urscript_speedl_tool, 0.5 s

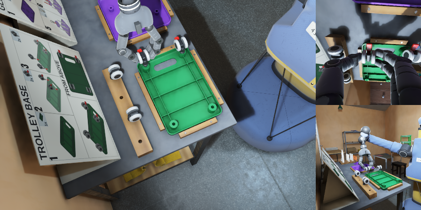R -80 833 486, 10 96 -27, 92 1 39, 30, tips 0 -26 176, 15 26 177, -15 26 177. Base. Camera 917, -3 94 35, 100 4 0

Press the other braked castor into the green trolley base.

speedl(in_tool([0.012, 0.001, 0.042, 0.00, 0.00, 0.00]), a=5)
rq_move(231)
set_thumb([0.000, 0.000, 0.000])
set_index([0.000, 0.000, 0.000])
set_middle([0.000, 0.000, 0.000])
set_base([0.000, 0.000, 0.000])
